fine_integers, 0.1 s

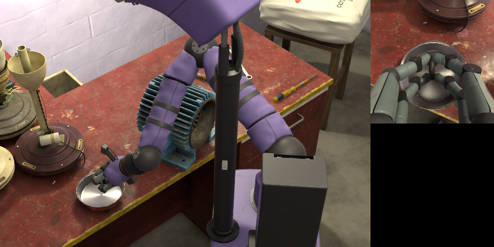R 135 532 90, 27 65 -71, 92 -39 0, 2, tips 18 -10 146, 18 9 146, -18 9 146, -18 -9 146. Camera -1092 129 1485, 73 8 -68, 10 -100 -2
13546,53235,9023,-21469,-14143,-8801,247,1824,-976,14594,1842,871,14605,-1842,935,14580,-1842,-946,14627

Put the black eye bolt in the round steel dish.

14079,54244,7201,-21405,-14095,-8874,0,1779,331,13987,1942,-1227,13503,-1742,-684,13856,-1792,803,13776
